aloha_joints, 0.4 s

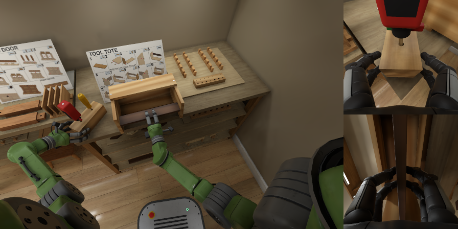R joints -38 -18 41 47 -113 -40 -41, 581 42 867, 99 17 0, 0 0 -100, 9, tips 18 -11 146, 18 14 146, -18 14 146, -18 -11 146. L joints 47 9 28 49 83 -94 30, 564 424 820, 69 -44 -58, -53 -85 0, 85, tips 19 51 147, 18 -51 146, -18 -50 147, -18 50 146. Torso joints 723. Base. Camera 103 -7 1557, 55 -8 -83, -13 -99 0
[0.824, 0.152, 0.485, 0.848, 1.450, -1.639, 0.528, 0.68, 0.019, 0.051, 0.147, 0.018, -0.051, 0.146, -0.018, -0.050, 0.147, -0.018, 0.050, 0.146, -0.664, -0.319, 0.721, 0.812, -1.965, -0.701, -0.721, 0.07, 0.018, -0.011, 0.146, 0.018, 0.014, 0.146, -0.018, 0.014, 0.146, -0.018, -0.011, 0.146, 0.723, 0.000, 0.000, 0.000]

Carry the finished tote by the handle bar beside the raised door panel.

[0.826, 0.148, 0.487, 0.851, 1.453, -1.642, 0.529, 0.57, 0.019, 0.046, 0.147, 0.018, -0.042, 0.146, -0.018, -0.042, 0.147, -0.018, 0.039, 0.146, -0.663, -0.675, 1.368, 0.671, -1.272, -0.568, -1.465, 0.00, 0.018, 0.024, 0.123, 0.018, -0.034, 0.108, -0.018, -0.034, 0.109, -0.018, 0.034, 0.111, 0.723, 0.000, 0.000, 0.000]
